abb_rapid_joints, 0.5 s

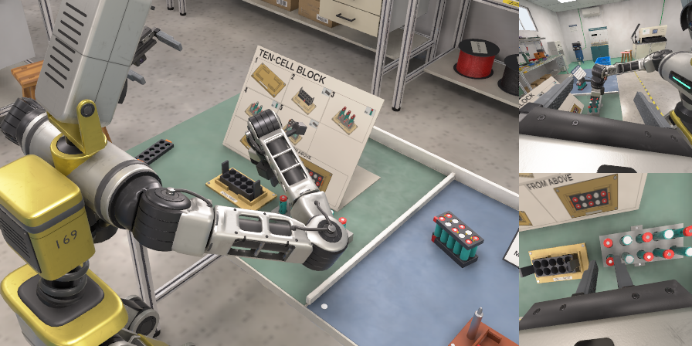R joints 65 42 -60 118 -118 102 62, 445 -157 104, 30 1 -95, 5 -100 0, 29. L joints 39 39 3 123 -58 75 -41, 338 126 370, 3 -100 -7, -94 0 -33, 110. Torso joints 348. Base. Camera -387 -854 996, 58 53 -62, 68 -74 0
T_ROB_R: MoveAbsJ [64.6,41.7,-59.8,117.7,-118.0,101.7,61.9], vmax, fine, tool0;
T_ROB_R: g_MoveTo 29.2;
T_ROB_L: MoveAbsJ [39.0,39.1,3.2,122.9,-57.6,75.2,-41.2], vmax, fine, tool0;
T_ROB_L: g_MoveTo 110.0;
Set_torso [348.5];
Set_base [0.0,0.0,0.0];

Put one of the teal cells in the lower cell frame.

T_ROB_R: MoveAbsJ [64.9,42.2,-60.2,117.7,-118.2,102.7,65.9], vmax, fine, tool0;
T_ROB_L: MoveAbsJ [39.3,39.2,3.1,122.9,-57.5,75.2,-41.0], vmax, fine, tool0;
Set_torso [347.1];
Set_base [-0.1,0.1,0.0];
